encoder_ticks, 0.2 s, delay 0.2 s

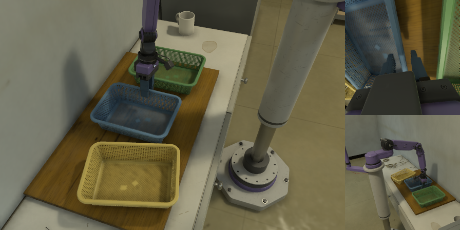R joints 41 -6 102 69 65 14 -54, 419 -251 86, 16 16 -97, -69 -68 -23, 36. Camera 680 499 833, -29 -60 -75, -89 45 -1
2515,1980,3210,2838,2793,2213,1433,36

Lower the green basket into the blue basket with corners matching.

2539,1975,3127,2948,2879,2205,1325,36
